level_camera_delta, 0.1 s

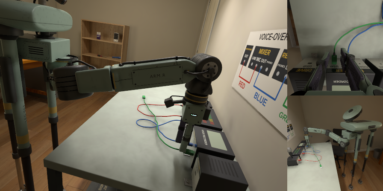R 173 310 440, 0 100 0, 20 0 98, 32. Base. Camera 381, 5 36 93, 99 -14 0

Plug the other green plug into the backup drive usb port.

R477481531500488500500 B500500500
